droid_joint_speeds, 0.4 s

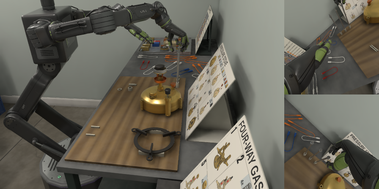R joints 102 22 -99 69 73 -66 54, 660 -107 225, 0 0 -100, 100 -3 0, 31, tips 15 24 124, 24 70 125, 6 70 125, -10 40 66, -21 39 60. L joints 79 49 -71 127 59 -87 62, 440 141 185, -4 1 -100, -98 20 4, 30, tips 55 -104 74, 27 -144 97, 5 -153 102, -18 -145 97, -40 -123 85. Torso joints 380. Base. Camera 492 -1297 601, -2 89 -46, 100 -1 -5

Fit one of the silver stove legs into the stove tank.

[-0.04, 0.00, -0.08, 0.02, -0.03, 0.09, 0.06, 0.77, -0.002, 0.005, 0.002, 0.000, -0.012, 0.002, 0.000, -0.011, 0.002, 0.003, 0.000, 0.002, -0.001, 0.001, 0.002, 0.00, 0.00, 0.00, 0.00, 0.00, 0.00, 0.00, 0.69, 0.000, 0.000, 0.000, 0.000, 0.000, 0.000, 0.000, 0.000, 0.000, 0.000, 0.000, 0.000, 0.000, 0.000, 0.000, 0.001, 0.000, 0.000, 0.000]
